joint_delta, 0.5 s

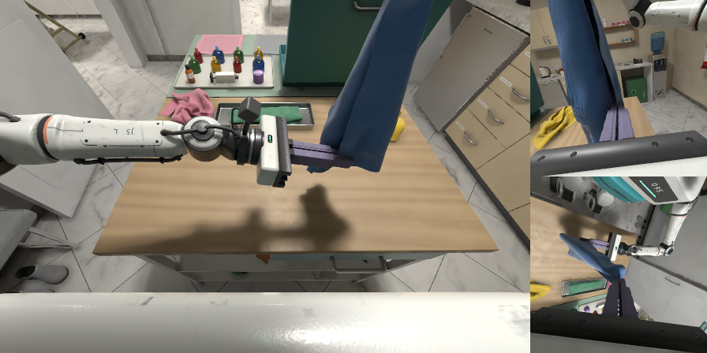R joints 114 49 -62 87 -52 98 -125, 424 -153 1296, 13 64 -76, -12 77 63, 3. L joints 80 32 -98 112 -34 8 -70, 383 -152 1021, 1 -98 -21, -100 -1 0, 2. Torso joints 351. Base. Head 0 55. Camera 142 0 1309, 57 0 -82, 0 -100 0

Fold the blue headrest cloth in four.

R506501490504502500561503 L560545472532507521529498 B500500500
